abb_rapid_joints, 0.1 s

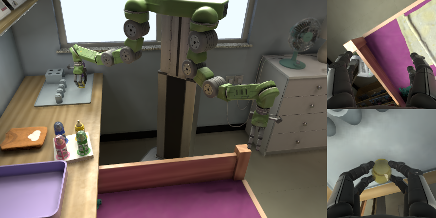R joints 92 16 40 36 143 113 -149, 63 -712 54, 0 0 -100, -94 -33 0, 29, tips 19 -22 146, 18 23 146, -18 23 146, -18 -22 146. L joints 65 -15 76 56 109 160 -129, 253 568 195, 0 0 -100, 99 13 0, 126, tips 18 74 147, 18 -74 147, -18 -74 147, -18 74 147. Torso joints 725. Base. Camera 1335 629 977, -75 -38 -54, -47 88 3
T_ROB_R: MoveAbsJ [92.0,16.4,40.2,35.9,143.1,113.1,-148.6], vmax, fine, tool0;
T_ROB_R: g_MoveTo 28.7;
T_ROB_R: Set_thumb [18.6,-22.2,145.9];
T_ROB_R: Set_index [18.4,22.5,145.8];
T_ROB_R: Set_middle [-18.4,22.7,145.9];
T_ROB_R: Set_ring [-18.4,-22.3,145.6];
T_ROB_L: MoveAbsJ [65.1,-15.1,75.8,56.5,109.0,160.4,-128.6], vmax, fine, tool0;
T_ROB_L: g_MoveTo 126.1;
T_ROB_L: Set_thumb [18.4,74.0,146.6];
T_ROB_L: Set_index [18.4,-74.1,146.5];
T_ROB_L: Set_middle [-18.4,-74.1,146.5];
T_ROB_L: Set_ring [-18.4,74.1,146.5];
Set_torso [725.0];
Set_base [0.0,0.0,0.0];

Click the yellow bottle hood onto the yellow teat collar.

T_ROB_R: MoveAbsJ [92.0,16.2,41.3,35.9,142.3,114.5,-149.3], vmax, fine, tool0;
T_ROB_R: g_MoveTo 13.6;
T_ROB_R: Set_thumb [18.2,-12.5,142.8];
T_ROB_R: Set_index [18.4,8.5,140.9];
T_ROB_R: Set_middle [-18.4,8.3,141.7];
T_ROB_R: Set_ring [-18.4,-9.0,141.4];
